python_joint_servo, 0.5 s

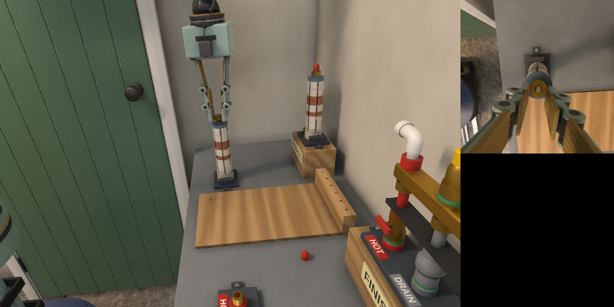R joints -20 41 110 0 29 -59, 713 244 244, 0 0 -100, 98 -20 0, 26. Torso joints 220. Base. Camera 737 -580 534, 0 89 -46, 100 -5 -9
arm.servo_j([-0.344, 0.710, 1.924, -0.003, 0.508, -1.027])
arm.gripper.move(0.026)
torso.move(0.220)
base.move(0.000, 0.000, 0.000)

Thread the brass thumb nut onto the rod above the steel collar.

arm.servo_j([-0.349, 0.705, 1.936, 0.013, 0.500, -0.229])
arm.gripper.move(0.017)
